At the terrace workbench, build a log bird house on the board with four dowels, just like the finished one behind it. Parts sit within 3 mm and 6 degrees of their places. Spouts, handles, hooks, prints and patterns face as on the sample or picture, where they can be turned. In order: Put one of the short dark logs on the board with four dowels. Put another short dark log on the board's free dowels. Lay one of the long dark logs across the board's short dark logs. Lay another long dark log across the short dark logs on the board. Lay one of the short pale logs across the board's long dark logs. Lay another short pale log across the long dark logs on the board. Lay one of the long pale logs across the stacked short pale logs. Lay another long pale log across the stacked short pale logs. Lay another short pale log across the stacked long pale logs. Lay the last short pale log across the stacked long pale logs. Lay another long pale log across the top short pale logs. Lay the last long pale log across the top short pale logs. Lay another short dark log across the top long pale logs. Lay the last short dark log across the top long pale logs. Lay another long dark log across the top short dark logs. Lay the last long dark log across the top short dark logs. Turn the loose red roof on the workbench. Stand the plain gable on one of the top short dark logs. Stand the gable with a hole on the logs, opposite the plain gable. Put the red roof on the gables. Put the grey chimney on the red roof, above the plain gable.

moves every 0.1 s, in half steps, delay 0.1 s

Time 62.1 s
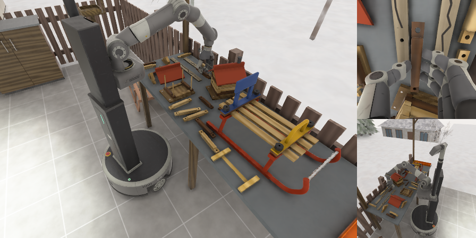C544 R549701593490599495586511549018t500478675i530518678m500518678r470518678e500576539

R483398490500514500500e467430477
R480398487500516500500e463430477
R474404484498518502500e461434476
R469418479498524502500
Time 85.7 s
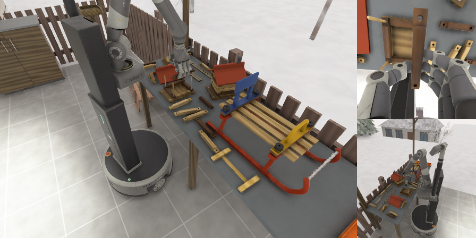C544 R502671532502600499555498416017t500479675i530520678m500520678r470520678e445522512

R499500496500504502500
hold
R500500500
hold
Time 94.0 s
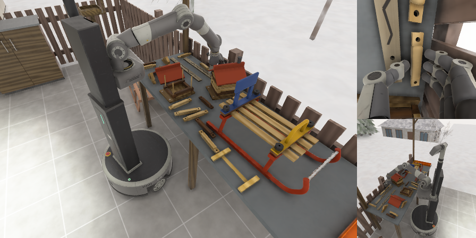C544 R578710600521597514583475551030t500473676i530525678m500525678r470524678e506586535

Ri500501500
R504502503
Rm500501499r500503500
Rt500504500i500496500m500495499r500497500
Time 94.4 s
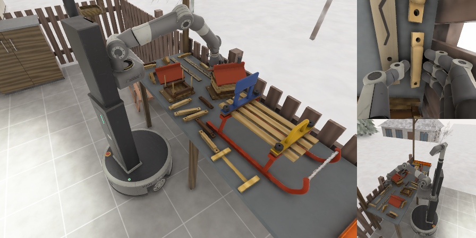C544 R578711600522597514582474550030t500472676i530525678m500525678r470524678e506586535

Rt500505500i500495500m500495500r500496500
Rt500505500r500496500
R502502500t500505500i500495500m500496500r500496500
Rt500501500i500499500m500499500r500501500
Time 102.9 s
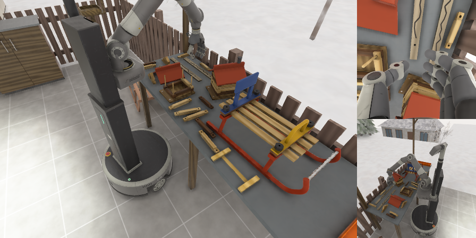C544 R534671598505600503581494558031t500472676i530526678m500526678r470526678e484548528

R538498574497496504500
R528498560497498504500
R518496541498498502500
R513498526
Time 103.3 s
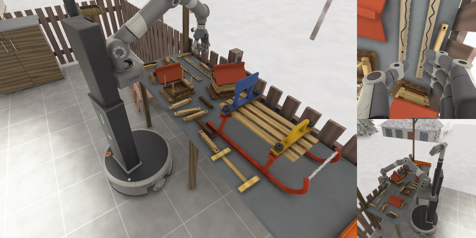C544 R542670615500600500580500560031t500472676i530526678m500526678r470526678e491561540

R507498511
hold
hold
R500500500
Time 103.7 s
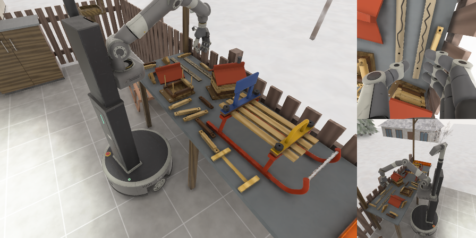C544 R543670618500600500580500560031t500472676i530526678m500526678r470526678e491563544

hold
B494500500
B482500500
B469500500
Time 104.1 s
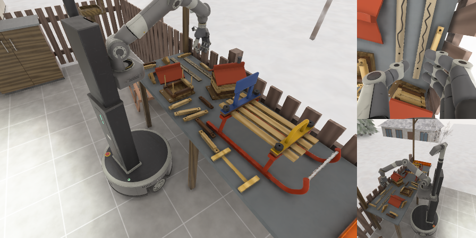C544 R543671618500600500580500560031t500472676i530526678m500526678r470526678e491563543

B458500500
B449500500
B442500500
B439500499
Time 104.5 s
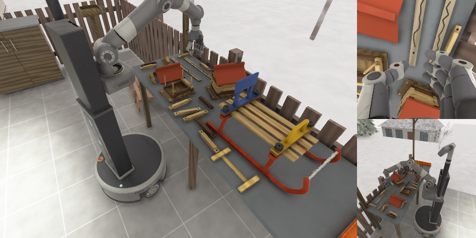C544 R528670604500600500580500560031t500472676i530526678m500526678r470526678e478563531

B439500499
B442500500
B448500500
B458500500
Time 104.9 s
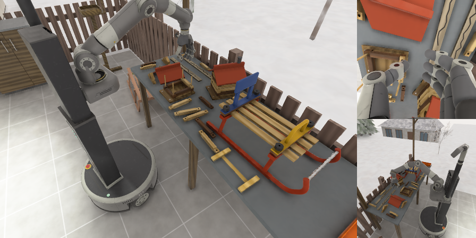C544 R509670586500600500580500560031t500472676i530526678m500526678r470526678e458563513

B469500500
B481500500
B493500502
B500500510
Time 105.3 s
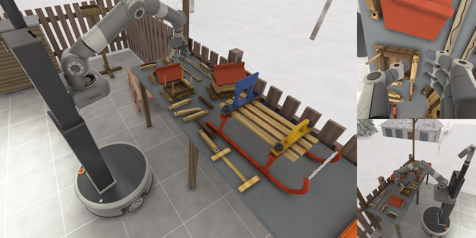C544 R500670577500600500580500560031t500472676i530526678m500526678r470526678e448563503

B501500523
R495500503 B500500538
B500500551
B500500560
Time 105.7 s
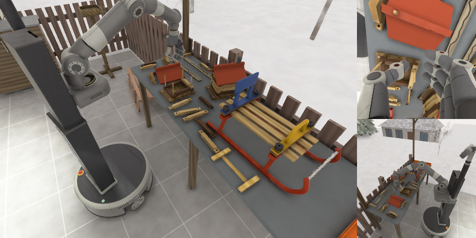C544 R489670589500600500574500567031t500472676i530526678m500526678r470526678e445563508

R500502502 B500500567
B500500571
B500500572
B500500570
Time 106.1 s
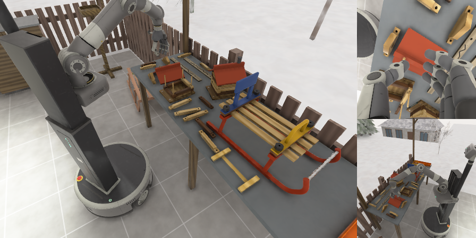C544 R459670613500600500559500581031t500472676i530526678m500526678r470526678e433563524

B500500564
B500500556
B500500546
B500500533
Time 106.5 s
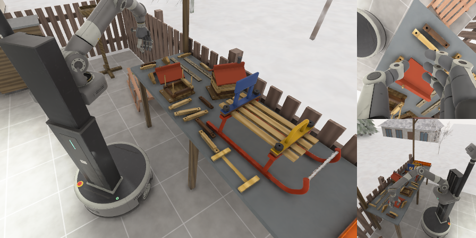C544 R428670628500600500543500590031t500472676i530526678m500526678r470526678e418563537

R502500498 B500500519
R504500499 B502500507
R506500499 B509500500
R504500501 B521500499
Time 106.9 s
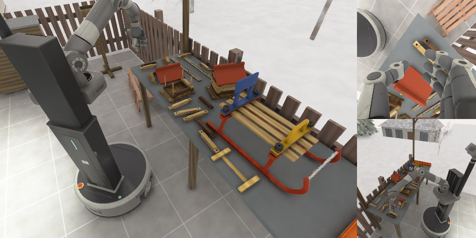C544 R420670632500600500538500592031t500472676i530526678m500526678r470526678e413563540

B533500500
B544500500
B552500500
B559500501
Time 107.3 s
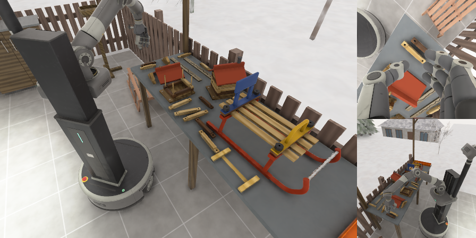C544 R425670647500600500538500592031t500472676i530526678m500526678r470526678e417563553

B562500501
B563500501
B562500501
B558500501
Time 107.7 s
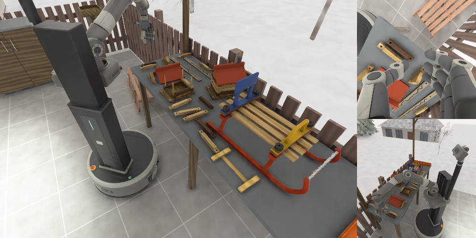C544 R433670673500600500538500592031t500472676i530526678m500526678r470526678e425563579

B552500501
B544500501
B533500500
R498498498 B521500500
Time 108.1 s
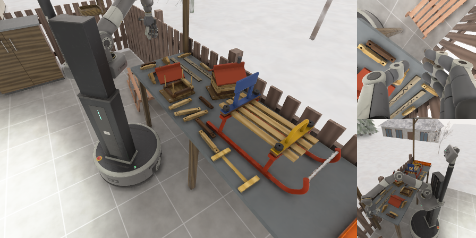C544 R438670695500600500538500593031t500472676i530526678m500526678r470526678e431563602

hold
B501500495
B499500484
B500500471
